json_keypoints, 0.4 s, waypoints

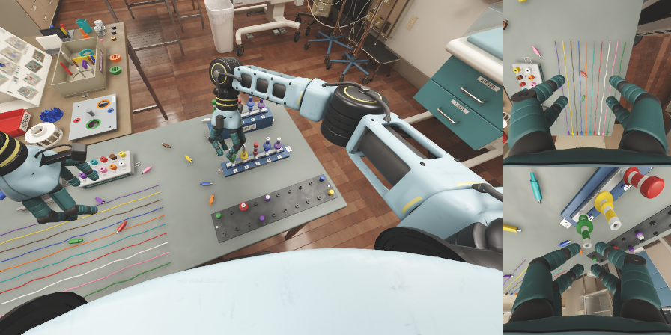R 464 6 126, -42 14 -90, -52 -85 11, 19, tips 18 -16 130, 19 19 132, -19 13 131, -19 -13 131. L 314 304 253, 0 -1 -100, -98 -19 0, 61, tips 18 38 131, 19 -39 131, -19 -38 131, -19 38 131. Base. Head -10 60. Camera 119 -9 608, 49 -9 -87, -17 -98 0
{"right": {"points": [514.1, -10.7, 233.8, 473.8, 23.0, 124.2, 453.5, -10.1, 128.4], "thumb": [17.9, -16.4, 129.9], "index": [18.6, 18.8, 132.1], "middle": [-18.6, 13.1, 130.6], "ring": [-18.6, -12.9, 130.7]}, "left": {"points": [314.2, 305.0, 373.1, 274.6, 296.8, 253.2, 353.8, 311.8, 253.1], "thumb": [18.3, 38.3, 131.2], "index": [18.6, -38.5, 130.9], "middle": [-18.6, -38.3, 131.1], "ring": [-18.6, 38.2, 131.3]}, "base": [0.0, 0.0, 0.000], "head": [-0.173, 1.050]}

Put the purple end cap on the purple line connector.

{"right": {"points": [448.4, -34.1, 249.2, 411.8, 5.9, 139.6, 387.8, -33.3, 143.0], "thumb": [17.9, -21.7, 130.3], "index": [18.6, 21.7, 131.1], "middle": [-18.6, 19.7, 130.5], "ring": [-18.6, -20.7, 130.6]}, "left": {"points": [314.0, 304.9, 373.1, 274.3, 296.7, 253.2, 353.6, 311.7, 253.0], "thumb": [18.3, 38.2, 131.2], "index": [18.6, -38.2, 130.9], "middle": [-18.6, -38.8, 130.6], "ring": [-18.6, 38.2, 131.2]}, "base": [-0.2, -0.2, 0.000]}
